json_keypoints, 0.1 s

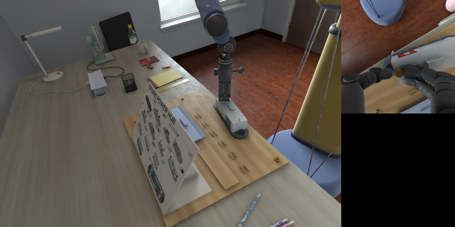R 534 -332 83, 5 3 -100, 75 66 6, 24, tips 0 -24 158, 15 22 160, -15 23 160. Camera 1191 188 707, -41 -64 -65, -77 62 -13
{"arm": {"points": [528.2, -336.3, 203.0, 517.5, -346.9, 81.9, 550.3, -318.1, 84.4], "thumb": [0.0, -23.8, 158.4], "index": [15.2, 22.0, 159.9], "middle": [-15.2, 22.7, 160.5]}}

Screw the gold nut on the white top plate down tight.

{"arm": {"points": [528.8, -338.3, 202.5, 523.9, -353.0, 81.4, 542.6, -313.2, 83.9], "thumb": [0.0, -23.6, 158.4], "index": [15.2, 22.3, 159.2], "middle": [-15.2, 22.8, 160.4]}}
